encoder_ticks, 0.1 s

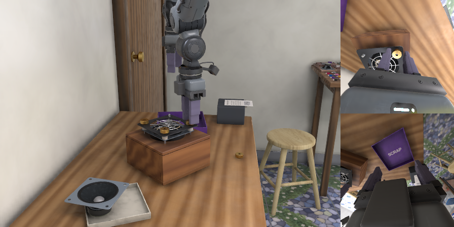R joints 85 9 -105 67 -73 1 149, 548 -58 244, 0 0 -100, 0 -100 0, 94. L joints 92 40 -134 103 -48 -7 -172, 418 264 160, 0 0 -100, -63 78 0, 35. Torso joints 607. Base. Camera 219 1211 508, 25 -91 -33, -97 -26 -2
3013,2155,853,2814,1213,2063,3740,94,3096,2505,524,3220,1503,1970,96,35,607,0,0,2048

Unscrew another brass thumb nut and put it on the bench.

3013,2155,853,2813,1213,2063,3740,94,3085,2501,524,3213,1511,1960,101,0,607,0,0,2048
